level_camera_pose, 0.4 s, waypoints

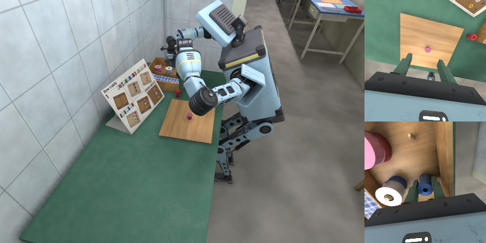R -65 873 1613, 0 100 -1, 23 1 97, 31. L 21 629 974, -1 100 -1, 21 1 98, 65. Base. Camera 912, 2 68 73, 100 -3 0
R484718653500600499523501597031 L505657494499600499521501598065 B500500500

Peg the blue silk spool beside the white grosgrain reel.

R484719653500600499523501597027
